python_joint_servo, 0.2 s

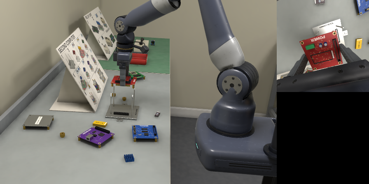R joints 28 35 86 0 60 -27, 462 -215 139, -1 0 -100, 2 100 0, 89. Torso joints 537. Base. Camera 315 1042 605, 6 -92 -38, -100 -9 4
arm.servo_j([0.489, 0.602, 1.500, -0.008, 1.042, -0.468])
arm.gripper.move(0.089)
torso.move(0.537)
base.move(0.000, 0.000, 0.000)

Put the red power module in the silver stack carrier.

arm.servo_j([0.433, 0.594, 1.527, 0.002, 1.024, -0.434])
arm.gripper.move(0.079)
